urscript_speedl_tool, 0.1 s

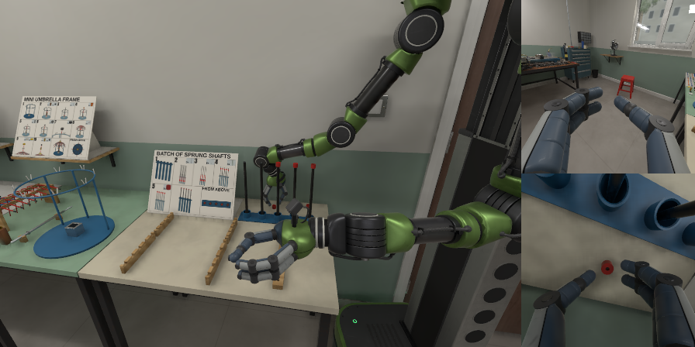R 53 609 1063, -8 100 -6, -96 -9 -26, 35, tips 0 -26 146, 12 26 147, -12 26 146. L -40 319 348, -87 8 -48, -48 3 88, 16, tips 0 17 146, 12 -16 147, -12 -16 146. Base. Camera 1364, -1 40 92, 100 2 0

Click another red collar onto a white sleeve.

speedl(in_tool([0.004, -0.008, 0.042, 0.00, 0.00, 0.00]), a=5) # right
rq_move(203) # right
set_thumb([0.000, 0.000, 0.000]) # right
set_index([0.000, 0.000, 0.000]) # right
set_middle([0.000, 0.000, 0.000]) # right
speedl(in_tool([0.000, 0.000, 0.000, 0.00, 0.00, 0.00]), a=5) # left
rq_move(222) # left
set_thumb([0.000, 0.000, 0.000]) # left
set_index([0.000, 0.000, 0.000]) # left
set_middle([0.000, 0.000, 0.000]) # left
set_base([0.000, 0.000, 0.00])
